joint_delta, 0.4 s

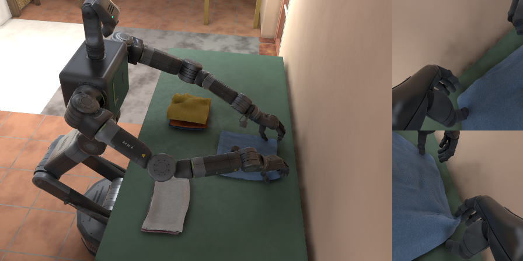R joints 66 18 -48 47 66 -44 -38, 728 -148 824, 29 0 -96, 68 71 21, 48, tips 15 16 124, 21 82 125, 4 76 124, -12 74 122, -28 76 109. L joints 70 12 -70 54 23 -46 48, 732 65 826, 30 0 -96, -95 13 -29, 41, tips 15 -19 124, 21 -76 125, 4 -75 125, -13 -74 121, -28 -76 109. Torso joints 255. Base. Camera 513 -1055 1878, -8 73 -68, 99 13 2

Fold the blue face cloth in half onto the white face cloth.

R515493504471516481482498t500503500i499493499m501508500r500501500l500501500 L512489503469535502469503t500503500i500502500m500499500r500500500l500499500 B500500500
